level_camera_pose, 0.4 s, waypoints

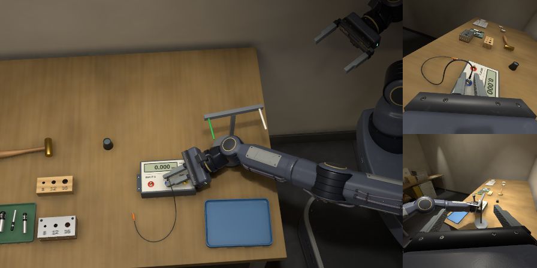R 368 1231 929, -79 22 -57, -59 -1 81, 110. L -87 1556 697, -87 42 -25, -33 -12 94, 17. Camera 2423, 1 88 48, 100 -1 0
R592808482421522443441499581110 L478889424413542475467488594017

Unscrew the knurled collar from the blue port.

L478889424410543498495494600017
